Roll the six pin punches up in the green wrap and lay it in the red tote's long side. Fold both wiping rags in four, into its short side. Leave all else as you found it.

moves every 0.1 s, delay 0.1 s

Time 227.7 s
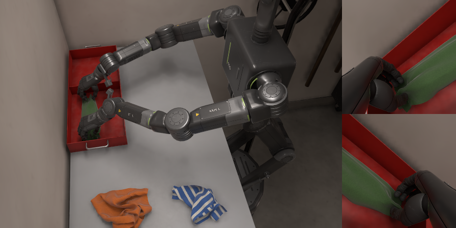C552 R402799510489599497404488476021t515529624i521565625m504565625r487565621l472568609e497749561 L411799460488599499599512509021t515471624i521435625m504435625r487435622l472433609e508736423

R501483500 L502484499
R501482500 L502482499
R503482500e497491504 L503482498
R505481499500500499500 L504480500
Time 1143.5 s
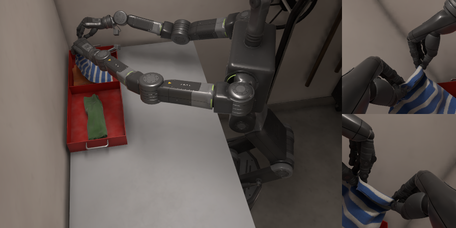C552 R389764577433573486427432491000t516538625i523552626m504552628r488547621l472549609e514753575 L392764553451573547554568450000t517461624i522446627m504447625r487453621l472451609e483733463

R496507497500500501500 L494508496
L499501498
R502499499
hold
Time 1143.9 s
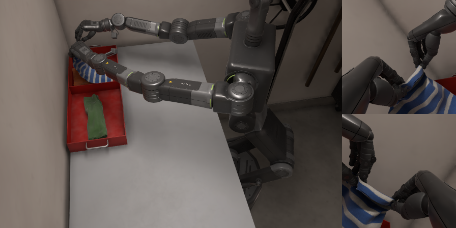C552 R387766577433573486428432491000t516538625i523552626m504552628r488547621l472549609e513751573 L390766552451573547553568449000t517461624i522446627m504447625r487453621l472451609e484735466

hold
hold
hold
R507503499500500497500 L506504499499501499500
R511509499500500495500 L510509499498501497500
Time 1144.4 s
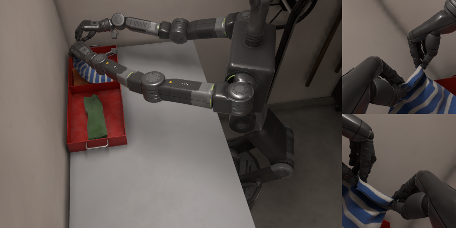C552 R387767576434574486427432491000t516538625i523552626m504552628r488547621l472549609e513752573 L390767552451574547553568449000t517461624i522446627m504447625r487453621l472451609e484735466

R513513499501499493500 L513512498496501496500
R513512499501499493500 L513512498496501496500
R513512499501499493500 L513513498496502496500
R513513498500499494500 L512513498496502496500
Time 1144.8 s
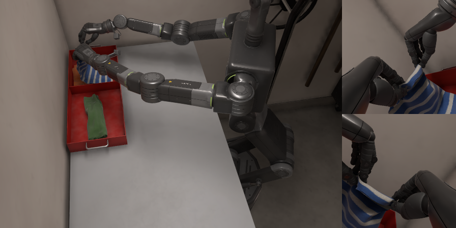C552 R392773576441580486421440489000t516538625i523552626m504552628r488547621l472549609e516756576 L395773552456579544555562444000t517461624i522446627m504447625r487453621l472451609e483732463

R512512498500499494500 L512512498496502496500
R512512499501499494500 L512512498496502496500
R512511499501499493500 L514513499496502495500
R512512499501499493500 L514512499496501495500
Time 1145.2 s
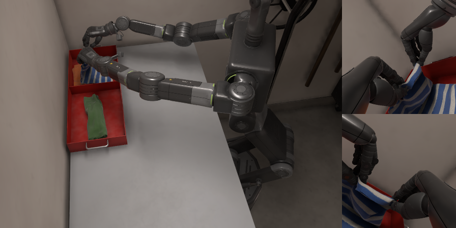C552 R397779576449585486416447488000t516538625i523552626m504552628r488547621l472549609e518760577 L400779552462583540557555439000t517461624i522446627m504447625r487453621l472451609e483729463

R511509499501499493500 L513510499495501496500
R511509499501499492500 L513510499495501495500
R511508499501499492500 L513508500495502495500
R511508499502500492500 L513508499494502495500
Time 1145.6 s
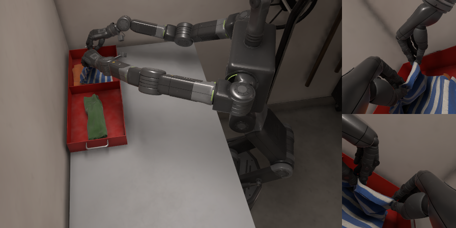C552 R401783576458590486411456486000t516538625i523552626m504552628r488547621l472549609e519761579 L405783552468588535560547435000t517461624i522446627m504447625r487453621l472451609e483724465

R512508499502500492500 L513509499494501495500
R511507499502499492500 L513508499494501495500
R510507499501499492500 L513507500495501495500
R509506499501499493500 L512506499495501496500
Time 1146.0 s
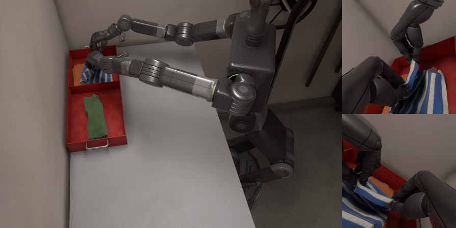C552 R405787576469594488407467485000t516538625i523552626m504552628r488547621l472549609e520761579 L410787552475592529561538431000t517461624i522446627m504447625r487453621l472451609e486718471

R509506499501499494500 L511507498495501496500
R510506499502499493500 L512508499495501495500
R510507499502499492500 L512508500494501495500
R511507500502499492500 L513508500494501495500
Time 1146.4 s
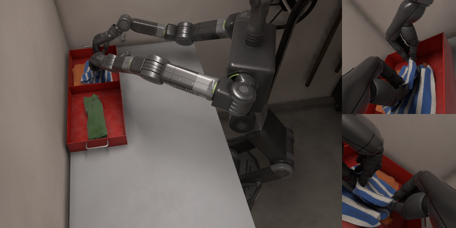C552 R409791575478597489404477483000t516538625i523552626m504552628r488547621l472549609e520760580 L414791552480595523562530428000t517461624i522446627m504447625r487453621l472451609e486717473

R509506500501500493500 L511507499495501496500i496528486
R506502500
R502499499
L502499498500500499500
